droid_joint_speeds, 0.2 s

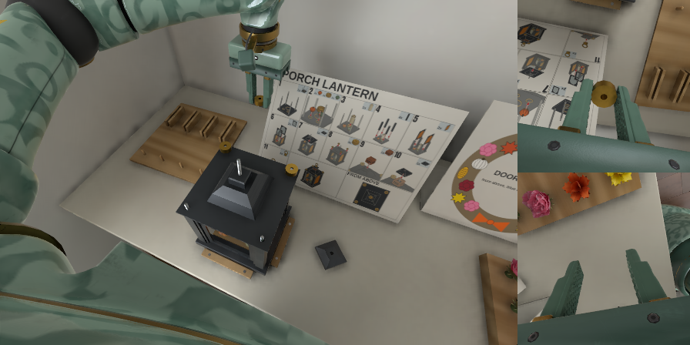R joints 94 94 -90 140 119 -104 -4, 300 -369 202, 0 0 -100, -99 12 0, 48. L joints 99 38 -86 90 130 -116 87, 534 198 251, 0 -1 -100, 6 100 -1, 25. Torso joints 309. Base. Head 24 55. Camera 143 30 574, 52 23 -82, 40 -92 0

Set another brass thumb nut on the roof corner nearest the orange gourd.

[0.00, 0.01, 0.00, 0.02, 0.00, -0.01, 0.01, 0.56, 0.00, 0.01, 0.00, 0.01, 0.01, 0.00, 0.00, 0.89, 0.000, -0.024, -0.069, 0.18, 0.00, 0.00]
